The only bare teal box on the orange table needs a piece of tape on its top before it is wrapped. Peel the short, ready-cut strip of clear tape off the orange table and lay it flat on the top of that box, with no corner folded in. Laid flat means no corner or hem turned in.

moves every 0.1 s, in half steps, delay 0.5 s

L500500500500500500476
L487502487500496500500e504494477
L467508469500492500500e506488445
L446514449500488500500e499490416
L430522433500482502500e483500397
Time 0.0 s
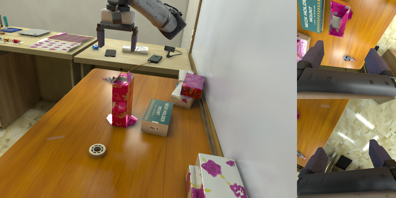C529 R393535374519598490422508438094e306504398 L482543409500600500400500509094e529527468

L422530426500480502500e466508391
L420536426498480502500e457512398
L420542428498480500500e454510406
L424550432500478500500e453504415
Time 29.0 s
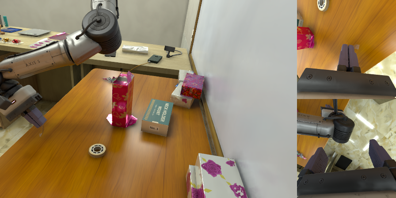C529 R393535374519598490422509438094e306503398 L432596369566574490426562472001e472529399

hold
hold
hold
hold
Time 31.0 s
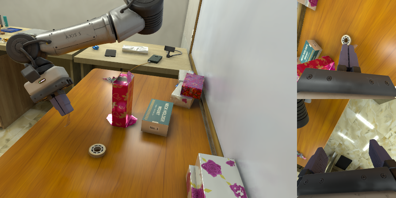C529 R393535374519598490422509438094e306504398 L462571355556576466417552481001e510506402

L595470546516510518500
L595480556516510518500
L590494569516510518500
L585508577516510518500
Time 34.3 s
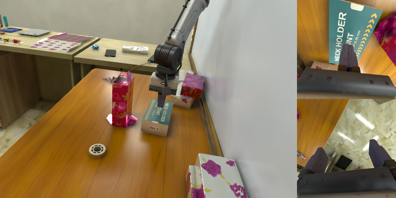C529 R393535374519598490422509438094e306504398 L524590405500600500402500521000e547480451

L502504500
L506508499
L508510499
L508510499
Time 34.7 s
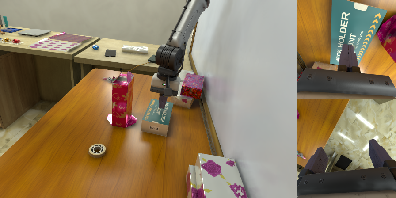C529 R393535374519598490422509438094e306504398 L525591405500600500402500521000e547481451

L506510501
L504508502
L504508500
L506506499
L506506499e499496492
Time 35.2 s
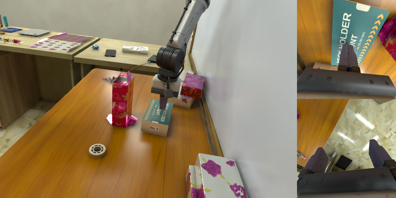C529 R393535374519598490422509438094e306504398 L526592405500600500402500521000e547481450

L504504500
L502502498
L502504500
L502502500
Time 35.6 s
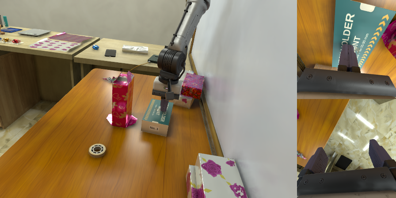C529 R393535374519598490422509438094e306504398 L527594405500600500402500521000e547482449

L502500500
L502500500
hold
hold
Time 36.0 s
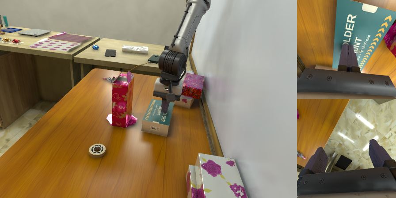C529 R393535374519598490422508438094e306504398 L528595405500600500402500521000e546482448

hold
hold
hold
hold
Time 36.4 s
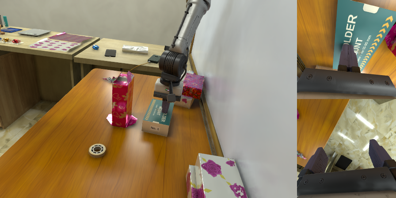C529 R393535374519598490422509438094e306504398 L529596405500600500402500521000e546482448

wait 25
L500500500500500500512
hold
hold
hold
hold
L502500500
L506500497
L508500497
L508500497
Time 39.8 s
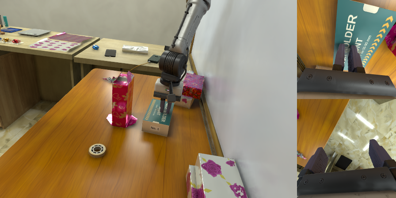C529 R393535374519598490422509438094e306504398 L529596405500600500402500521012e546482448

L508502499
L508502499
L508500499
L508500497
L508500497
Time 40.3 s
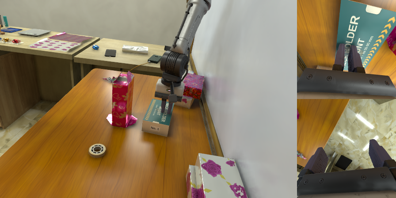C529 R393535374519598490422509438094e306504398 L530596404500600500402500521012e546482448

L504502500
L500504500
L500504500
L500504500
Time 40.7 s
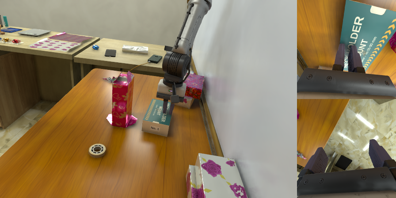C529 R393535374519598490422509438094e306504398 L531596404500600500402500521012e546482448

L498502500
L498496500
L494490501500500500505
L486486503
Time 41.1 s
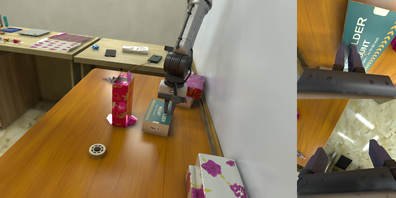C529 R393535374519598490422509438094e306504398 L532596404500600500402500521012e546483448

L477486507
L467490508
L463496508
L465500508
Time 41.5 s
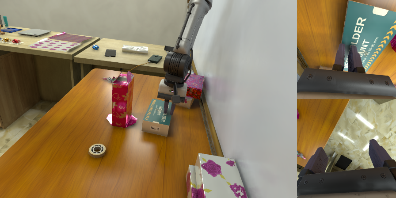C529 R393535374519598490422509438094e306504398 L532596404500600500402500521012e546483448

L472502505
L482502504
L492502501
hold
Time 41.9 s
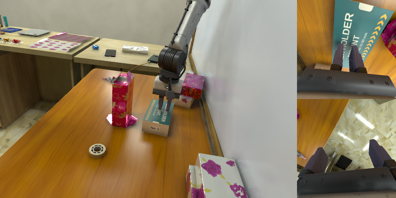C529 R393535374519598490422509438094e306504398 L526593405500600500402500521017e547481449

L500500500
hold
hold
L500504500
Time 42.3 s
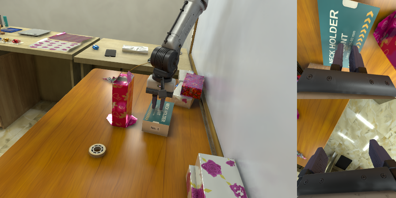C529 R393535374519598490422509438094e306504398 L521593406500600500402500521017e547482449

L500510500
L498512500
L498510500
L496506500
L494502501
L492500503
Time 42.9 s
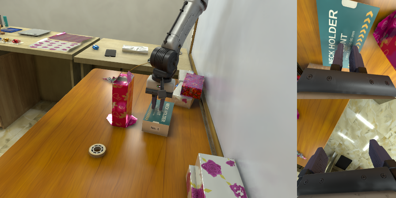C529 R393535374519598490422509438094e306504398 L521594406500600500402500521017e547482448

L494498503
L494498503
L496498500
L494498501
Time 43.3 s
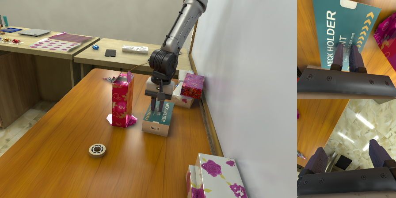C529 R393535374519598490422509438094e306504398 L521596406500600500402500521017e546484447

L494498501
L494500501
L496500500
L496500500
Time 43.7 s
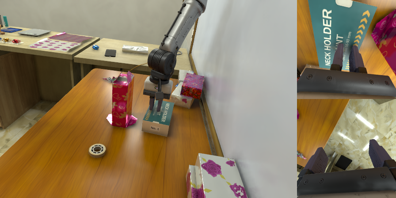C529 R393535374519598490422509438094e306504398 L519596407500600500402500521017e546484447

hold
hold
hold
L500502500
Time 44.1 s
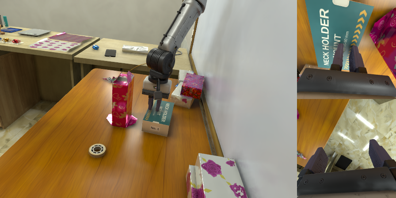C529 R393535374519598490422509438094e306504398 L518595407500600500402500521017e546484447

L500504500
hold
L498502502
L496500502
L494500501
L494500501
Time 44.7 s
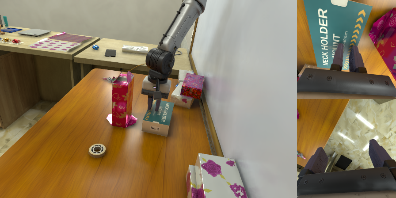C529 R393535374519598490422509438094e306504398 L518595407500600500402500521017e546484447

L494500501
L496500500
L496502500
L494502501
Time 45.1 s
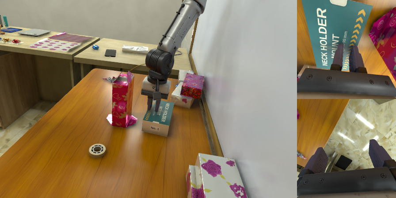C529 R393535374519598490422509438094e306504398 L517596407500600500402500521017e546484447

L494500501
L494502501
L498504500
L498504500
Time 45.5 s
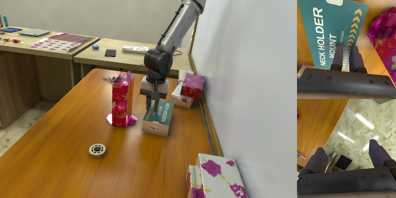C529 R393535374519598490422509438094e306504398 L516596407500600500402500521017e546485447

hold
L498498500
L500490500500502500523
L508480499
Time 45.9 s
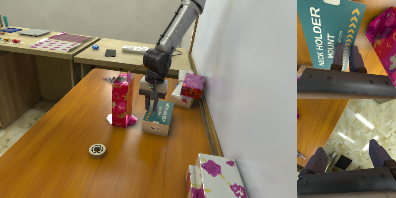C529 R393535374519598490422509438094e306504398 L515596407500600500402500521017e546485447

L520474496500500500540
L530472495500498500540
L533474492500500500540
L529478493500500500540
L524484495500500502540
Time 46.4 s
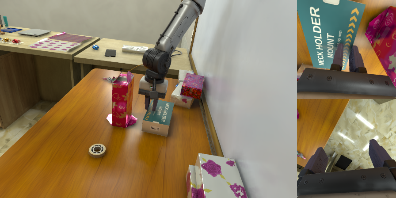C529 R393535374519598490422509438094e306504398 L515595407500600500402500521017e546484447

L514490498500500500532
hold
hold
hold
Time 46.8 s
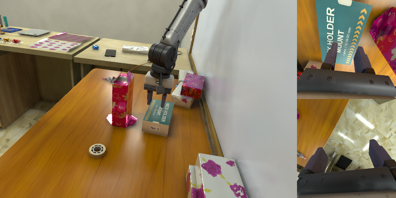C529 R393535374519598490422509438094e306504398 L520590406500600500402500521044e547480450

hold
hold
L498478500500500500509
L500452500
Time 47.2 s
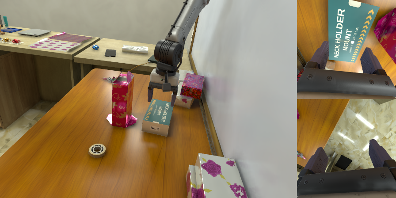C529 R393535374519598490422509438094e306504398 L524587406500600500402500521078e548478452

L502422504
L503404508
L502404514
L502418518
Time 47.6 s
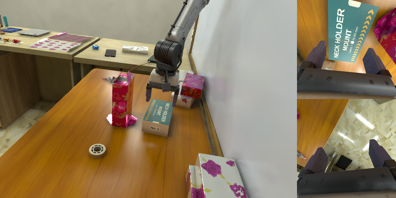C529 R393535374519598490422509438094e306504398 L524587406500600500402500521085e548478452

L500438518
L502454516
L501476510e498494520
hold
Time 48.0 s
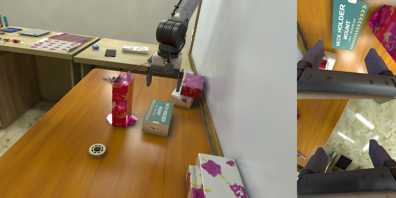C529 R393535374519598490422509438094e306504398 L524570407500600500402500521094e549470460

hold
L500500500
hold
hold
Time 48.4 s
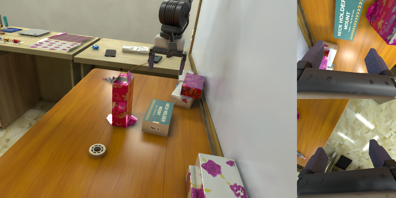C529 R393535374519598490422509438094e306504398 L524558410500600500402500522094e549462469

hold
hold
hold
hold
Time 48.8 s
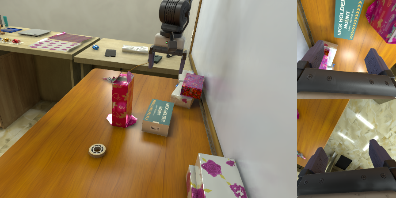C529 R393535374519598490422509438094e306504398 L524558410500600500402500521094e549462470

hold
hold
hold
hold
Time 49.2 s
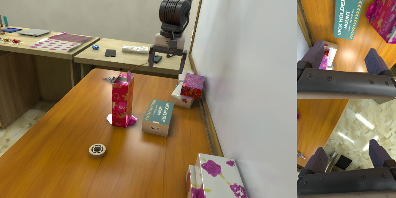C529 R393535374519598490422509438094e306504398 L524558410500600500402500521094e549462471

hold
hold
hold
hold
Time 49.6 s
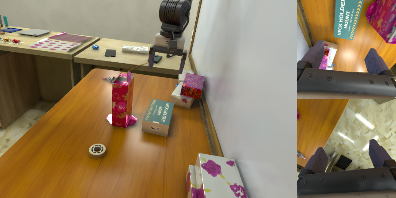C529 R393535374519598490422509438094e306504398 L524558410500600500402500521094e549462471

done
